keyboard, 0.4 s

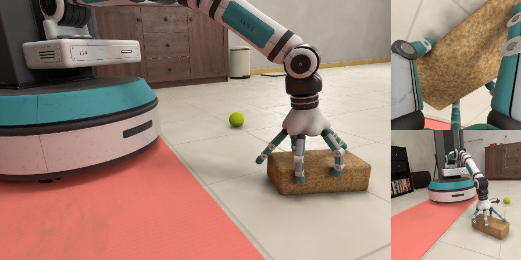R 267 282 571, 13 99 1, 3 0 -100, 121, tips 0 -69 147, 111 -36 131, 40 55 147, -40 55 147, -111 -36 131. Camera 342, -2 30 95, 100 5 0

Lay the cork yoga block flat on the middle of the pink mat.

> r22 x17 thumb 0 17 -5 index -6 2 5 middle -7 -11 -4 ring 8 -11 -4 little 6 2 5
